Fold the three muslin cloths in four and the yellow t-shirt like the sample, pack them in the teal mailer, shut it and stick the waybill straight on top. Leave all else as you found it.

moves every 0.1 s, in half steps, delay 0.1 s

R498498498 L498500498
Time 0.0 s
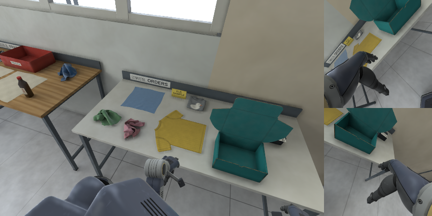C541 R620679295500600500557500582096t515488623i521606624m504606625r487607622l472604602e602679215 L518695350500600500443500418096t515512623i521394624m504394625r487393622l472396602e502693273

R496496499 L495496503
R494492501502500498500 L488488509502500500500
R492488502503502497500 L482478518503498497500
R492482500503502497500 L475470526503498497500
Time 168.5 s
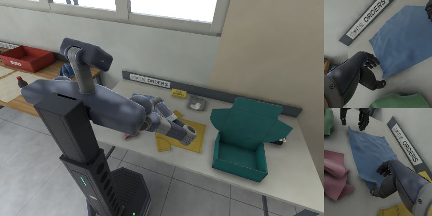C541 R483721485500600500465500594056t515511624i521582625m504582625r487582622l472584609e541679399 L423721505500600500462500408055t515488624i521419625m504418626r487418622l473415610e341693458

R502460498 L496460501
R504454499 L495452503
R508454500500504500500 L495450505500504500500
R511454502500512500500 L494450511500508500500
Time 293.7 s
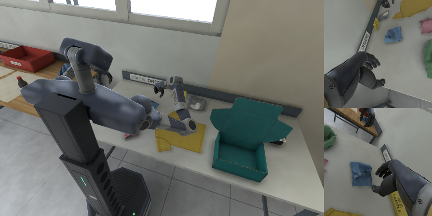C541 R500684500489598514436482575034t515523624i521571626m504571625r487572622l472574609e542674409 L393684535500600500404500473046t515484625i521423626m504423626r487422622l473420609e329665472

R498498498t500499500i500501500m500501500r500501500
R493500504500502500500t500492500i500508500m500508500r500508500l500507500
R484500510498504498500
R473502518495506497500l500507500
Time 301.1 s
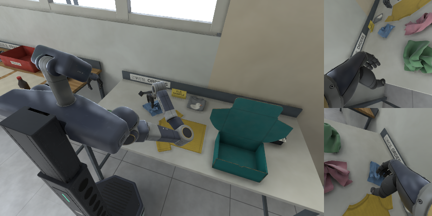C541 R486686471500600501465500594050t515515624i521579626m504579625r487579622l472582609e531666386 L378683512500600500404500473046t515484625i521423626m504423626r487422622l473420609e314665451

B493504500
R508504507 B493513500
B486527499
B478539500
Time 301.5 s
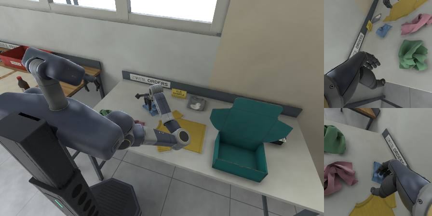C541 R483687468499600500465500594050t515515624i521579626m504579625r487579622l472582609e526666381 L375684509499600500404499473046t515484625i521423626m504423626r487422622l473420609e309664446

B473545500
B473545500
B477539500
R511506504 B483529500
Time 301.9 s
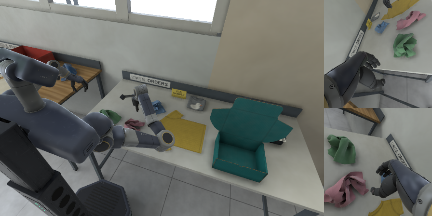C541 R459686463501600500465500594050t515515624i521579626m504579625r487579622l472582609e505666377 L352683504500600500404501473046t515484625i521423626m504423626r487422622l473420609e288665442

B491515500
hold
hold
hold
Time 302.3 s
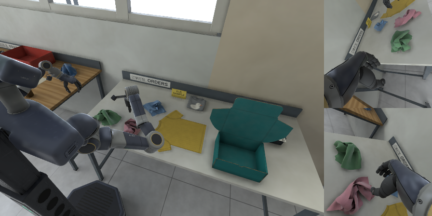C541 R451686462500600500465500594050t515515624i521579626m504579625r487579622l472582609e496666375 L343684503500600500404500473046t515484625i521423626m504423626r487422622l473420609e279664441

hold
hold
hold
hold
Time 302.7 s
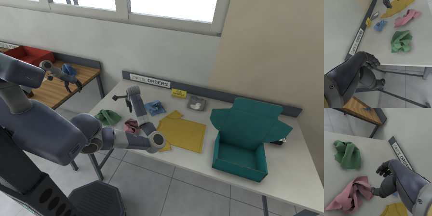C541 R451686462500600500465500594050t515515624i521579626m504579625r487579622l472582609e496666376 L344684503500600500404500473046t515484625i521423626m504423626r487422622l473420609e279665440

hold
L510498492500504500500t500494500i500506500m500505500r500505500l500505500
L519498484500508500500
L530500477500512500500t500494500i500506500m500505500r500505500l500505500
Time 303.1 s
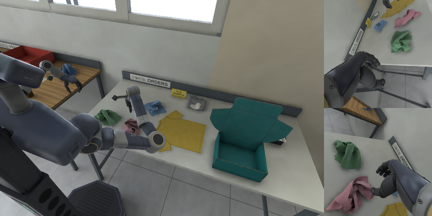C541 R452686462500600500465500594050t515515624i521579626m504579625r487579622l472582609e496666376 L345684502500600500403500474044t515483625i521424626m504424626r487423622l472421609e280665441

L541502471500514500500i500503499m500501499r500504500l500504500
L550504465500518500500t500493499i500504499m500502499
L553506462500522500500t500499500i499500500m500502500e518504515
L553508462500522500500e518502515
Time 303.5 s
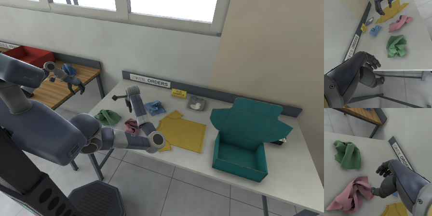C541 R452686462500600500465500594050t515515624i521579626m504579625r487579622l472582609e496666376 L353684496500600500401500485032t515477625i521431625m504428625r487429622l472427609e282666443

L551510462500522500500t500502500i500498500e520504516
L549514463500522500500
L548516465500522500500
L546516467500522498500
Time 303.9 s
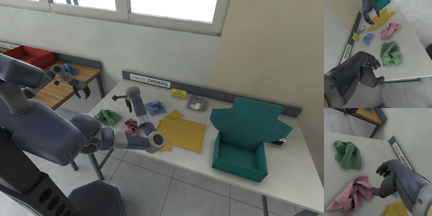C541 R452686462500600500465500594050t515515624i521579626m504579625r487579622l472582609e496666376 L366687488499600500400499504032t515477624i521430625m504430625r487429622l472427609e288668447

L544518468500522498500
L540520469500522500500
L538520469500522500500e523502513
L536522470500522500500
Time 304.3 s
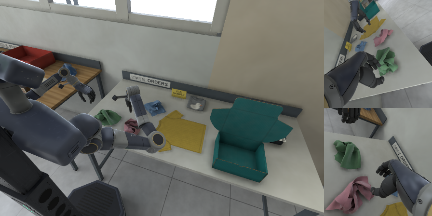C541 R452686462500600500465500594050t515515624i521579626m504579625r487579622l472582609e496666376 L375691482500600500402500519032t515477624i521429625m504430625r487429622l472427609e292670449

L535524472500522500500
L533524472500522500500
L533524472500522498500
L533530472500514498500
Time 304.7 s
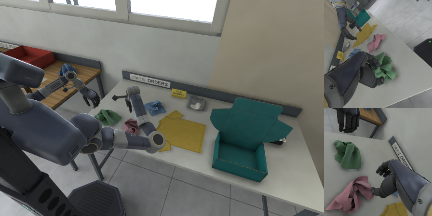C541 R452686462500600500465500594050t515515624i521579626m504579625r487579622l472582609e496666375 L383697475499600500407499537032t515477624i521429625m504430625r487430622l472427609e299672451

L531536473
L527542476502500500500
L525550476e511520494
L519552484
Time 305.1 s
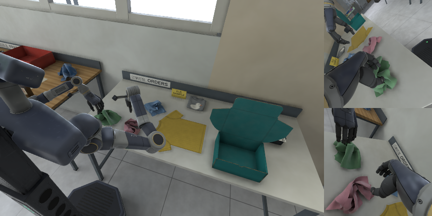C541 R452686462500600500465500594050t515515624i521579626m504579625r487579622l472582609e496666375 L389705470500600500409500541032t515477624i521429625m504430625r487430622l472427609e302675450

L508552492
L503548495
L499544496
L500534498
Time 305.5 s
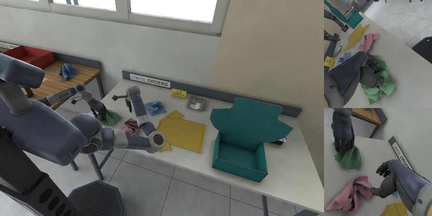C541 R452686462500600500465500594050t515515624i521579626m504579625r487579622l472582609e496666376 L392717468500600500409500541032t515477624i521429625m504430625r487430622l472427609e303682447

L500522498
L500510498
hold
hold
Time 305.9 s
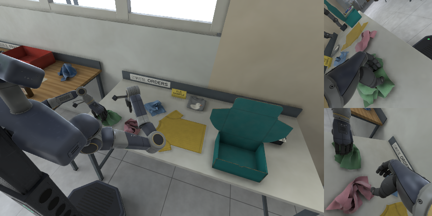C541 R452686462500600500465500594050t515515624i521579626m504579625r487579622l472582609e496666376 L392722468500600500409500541032t515477624i521429625m504430625r487430622l472427609e303683446

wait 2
L498500498
L496500499
hold
L500498498
hold
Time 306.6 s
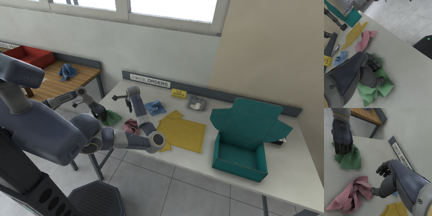C541 R452686462500600500465500594050t515515624i521579626m504579625r487579622l472582609e496666376 L392722468500600500409500541032t515477624i521429625m504430625r487430622l472427609e303683446

hold
Lt500499500m500501500r500501500l500501500
L498502498t500495500i500508500m500505500r500506500l500505500
L500506498i500509500
L500508498i500504500m500505500r500506500l500505500
L500508498t500496500i500504500m500505500r500504500l500505500
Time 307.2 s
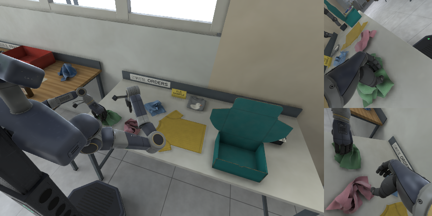C541 R452686462500600500465500594050t515515624i521579626m504579625r487579622l472582609e496666376 L392723468500600500409500541021t515472624i521437625m504435625r487435622l472432609e303684445

Lt500496500
Lt500501500i499500500m500501500r500503500l500504500
L500500498t500496499i500502499m500502499r500506500l500506500
Lt500492498i500504499m500503499
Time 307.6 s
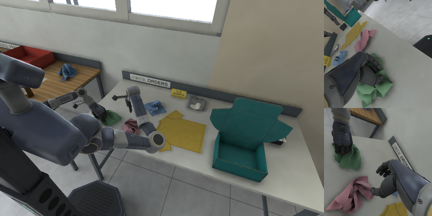C541 R452686462500600500465500594050t515515624i521579626m504579625r487579622l472582609e496666376 L392724468500600500409500541017t515470624i521438625m504438625r487439622l472438609e303684445

Li500505499
hold
Lt500497499i500502500r500502500l500502500
Lt500499500
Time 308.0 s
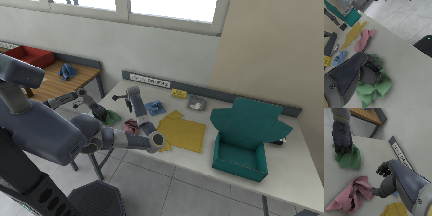C541 R452686462500600500465500594050t515515624i521579626m504579625r487579622l472582609e496666376 L392724468500600500409500541004t515461622i521443624m504441624r487444622l472442609e303684445

Lt500501500
Lt500502501i500499500
Lm500501500r500501500l501501500
Lt500498500i500501500m500502500
Lt500496499i500502500
Li500503500l500501500
Lt500497499m500501500r500501500
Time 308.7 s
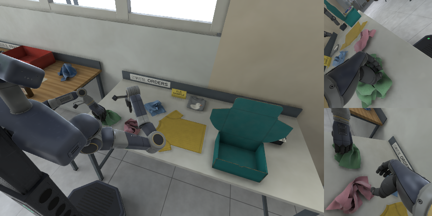C541 R452686462500600500465500594050t515515624i521579626m504579625r487579622l472582609e496666376 L392724468500600500409500541002t515461622i521444624m504443624r487445622l473444609e303684445

Lm500501500r500502500l500501500
Li500501500l500501500
Lt500498500m500501500l500501500
Li500502499
Lm500501500l500501500
Lm500502500r500501500l500501500
hold
Ll500501500
L500496498t500497499i500503499
R500498498502498502500 L500490498
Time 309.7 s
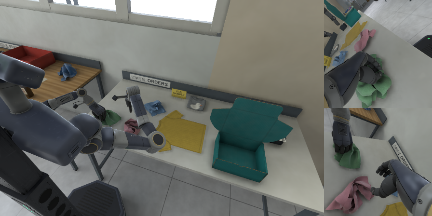C541 R452686462500600500465500594050t515515624i521579626m504579625r487579622l472582609e496666376 L392724468500600500409500541000t515459622i521445624m504445625r487448622l472446609e303684445

R499496496505498503500 L500480498e498486511
R501496496507496505500 L498466498
R501494496509496504500 L498456500
R501494496510494506500 L498446500
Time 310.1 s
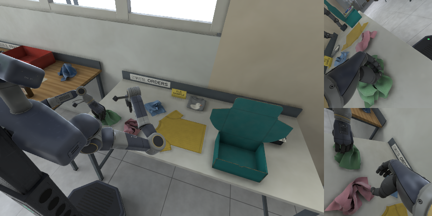C541 R452686462498600503463496593050t515515624i521579626m504579625r487579622l472582609e496668374 L392720468500600500409500541000t515459622i521445624m504445625r487448622l472447609e303682447

R501494496512492508500 L498440502
R501494496512492508500 L499438504500496498500
R503492495512494508500 L499438504497492495500e495476513
R501492496512494510500 L497438505497490495500
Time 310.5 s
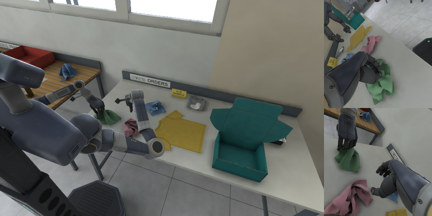C541 R452685461492599512459486590050t515515624i521579626m504579625r487579622l472582609e495674368 L392705469501600500408501539000t515459622i521445624m504445625r487448622l472447609e302676451

R501494496512492508500 L495438507499490494500
R503494495512492508500 L496438511498490492500
R503494495512494508500 L497440513498488492500
R501494496512494508500 L497440513498488492500
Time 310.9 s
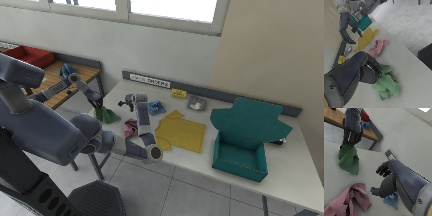C541 R453683461485597521455475586050t515515624i521579626m504579625r487579622l472582609e492679364 L392692471507600499405507532000t515459622i521445624m504445625r487448622l472447609e301672452

R503492495512492508500 L497438513499490494500r500501500e494472511
R503494495512492508500 L497438513497490495500e495470513
R503494495512494510500 L495440513496488493500e496474511
R501494496512494510500 L494440511498490492500
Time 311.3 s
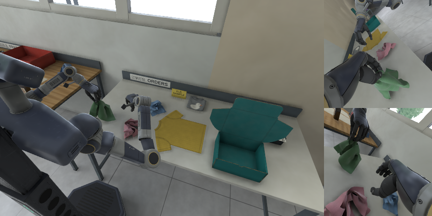C541 R453682461479594527453466581050t515515624i521579626m504579625r487579622l472582609e490682361 L392680474511599498404511525000t515459622i521445624m504445625r487449622l472447609e300667454

R501494496512492508500 L494438511498490492500
R503494495512492508500 L496438509499488494500
R503494495512494508500 L496438509499488494500
R503494495512494508500 L495438507501488494500e493470508
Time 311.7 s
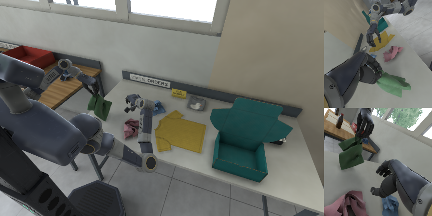C541 R453681461471589535451455575050t515515624i521579626m504579625r487579622l472582609e486687359 L391667477517599497403517516000t515459622i521445624m504445625r487449622l472447609e300662456

R501494496512492508500 L495440507500486492500e493470506
R501494496512492508500 L495440507500486492500e495472505
R503494495512494508500 L493438508501486494500e497470507
R503494495512494508500 L493438508501486494500e497470507
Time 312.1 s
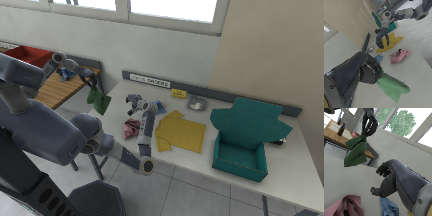C541 R454679460464584541450446567050t515515624i521579626m504579625r487579622l472582609e483690358 L391653479522597499403522506000t515459622i521445624m504445625r487449622l472447609e298656458

R503494495512492508500 L493438506500486492500e497470505
R503494497512492508500 L493438506500486492500e495468503
R502494498512494510500 L493438506501486494500
R501496496512494510500 L493438506501486494500
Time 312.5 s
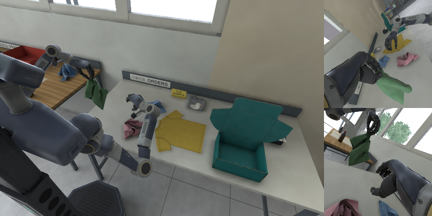C541 R455678460457577546450437559050t515515624i521579626m504579625r487579622l472582609e480693357 L390640481527596502404527496000t515459622i521445624m504445625r487449622l472447609e297649459

R501496496512492508500 L495440505501488494500
R501496496511492506500 L495446505501488494500
R502494498510494506500 L495452503499490494500
R502496498507496505500 L494464501499492496500
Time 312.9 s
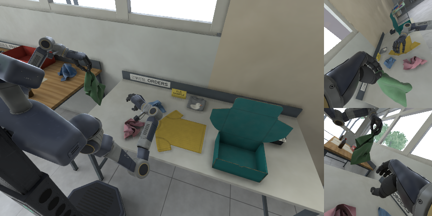C541 R455677460450570551451429550050t515515624i521579626m504579625r487579622l472582609e477696358 L389627482531595505406532487000t515459622i521445624m504445625r487449622l472447609e297642459

R500498498505498503500 L496474501501494496500e493482497
Re504496499 Le495490497
L498496498
hold
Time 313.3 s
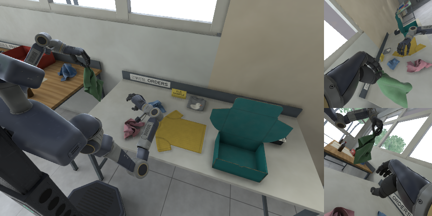C541 R455676460447567552453425547050t515515624i521579626m504579625r487579622l472582609e476697358 L388621483534594507408534483000t515459622i521445624m504445625r487449622l472447609e296638459

hold
hold
hold
hold
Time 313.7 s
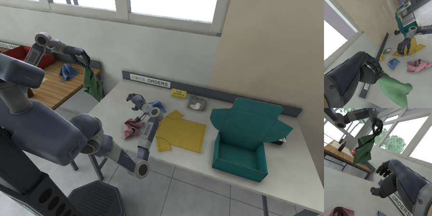C541 R455676460447567552453426547050t515515624i521579626m504579625r487579622l472582609e476696358 L388621483534594507408534483000t515459622i521445624m504445625r487449622l472447609e296638459

R497498497
hold
hold
hold
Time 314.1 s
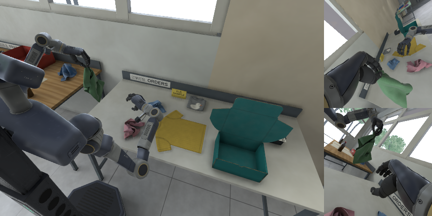C541 R455676460447567552453426547050t515515624i521579626m504579625r487579622l472582609e476697358 L388621483534594507408534483000t515459622i521445624m504445625r487449622l472447609e296638459

hold
hold
hold
hold
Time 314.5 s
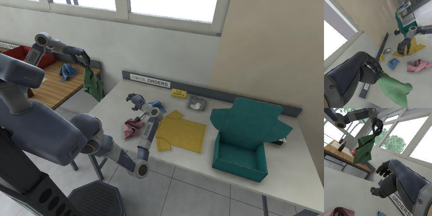C541 R455676460447567552453426547050t515515624i521579626m504579625r487579622l472582609e476697358 L388621483534594507408534483000t515459622i521445624m504445625r487449622l472447609e296638459

hold
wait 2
R498500500498500502500t500495500i500505500m500505500r500505500l500505500 L500498498500496500500
R494500501495502507500 L502496498500492500500
R490500502492504512500 L502496498500490500500
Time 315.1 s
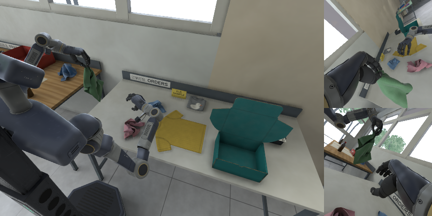C541 R454676460446566552454425548054t515513624i521581626m504581625r487582622l472585609e476697358 L388621483534594507408534481000t515459622i521445624m504445625r487449622l472447609e296638459

R488500503489506515500t500498500r500502500 L502496498502486500500
R484500503485508518500 L502494500502482500500
R482500504484508520500 L504494499502478498500
R482502504484508522500 L504494499502478498500
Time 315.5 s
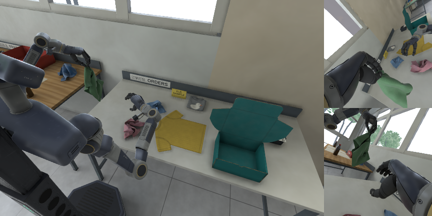C541 R451677461439564548467426558060t515510624i521584626m504584625r487585622l472587609e474698357 L389620484533594513412535468000t515459622i521445624m504445625r487449622l472447609e294635458

R483502506484508522500 L504494499502478500500
R483502506484508522500 L504494501502478500500
R483500506484508522500 L504494501502478498500
R482502504484508520500e492504493 L504496499502478498500e494474493
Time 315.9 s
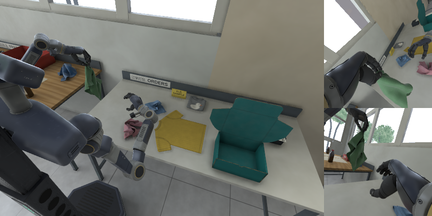C541 R447677463432558544484429569060t515509624i521584626m504584625r487585622l472587609e470701357 L390619484531593519419537455000t515459622i521445624m504445625r487449622l472447609e293631457

R482502504484508520500e494504493 L504496499502478500500
R482502504484510522500e490506494 L504494499502478500500
R482502504484510522500e487508497 L504494501502478500500e513486505
R482502504484508522500 L504494501502478500500e523498513
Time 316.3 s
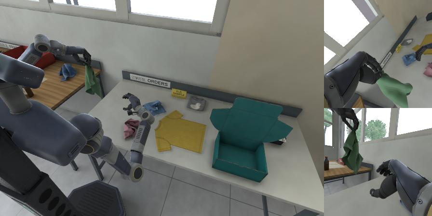C541 R443677464426552542499437578060t515509624i521584626m504584625r487585622l472587609e468702355 L391618485528593525428538442000t515459622i521445624m504445625r487449622l472447609e293626456

R485502505484508522500 L506494499502480498500e530502516
R483502506484508520500 L506494499502480498500e532500516
R482500504484508520500 L504494499502478500500
R482502504484508522500 L504494499502478500500e527490510
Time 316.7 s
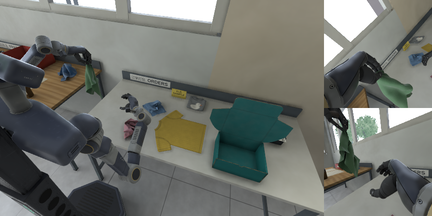C541 R439678465420545540514448584060t515509624i521584626m504584625r487585622l472587609e465703354 L392617486525592530439539431000t515459622i521445624m504445625r487449622l472447609e299625459

R482502504484508522500 L504494499502478500500e532496514
R482502504482508520500 L504494501500478500500
R480502504482508520500 L504494501502478500500
R480502504484510522500 L506494501502478500500e528486508
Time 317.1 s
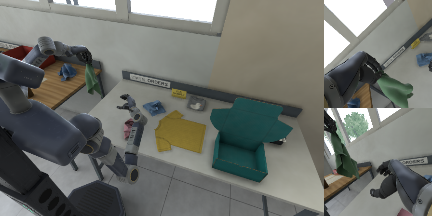C541 R436678467416538540525461589060t515509624i521584626m504584625r487585622l472587609e464705354 L393616487521592534450540423000t515459622i521445624m504445625r487449622l472447609e303624461

R480502502484508522500 L506494499502478500500
R482502504484508520500 L504494501502478500500e535490509
R482504504484508520500 L504494501502478500500
R482502504484508522500 L506496501502478500500
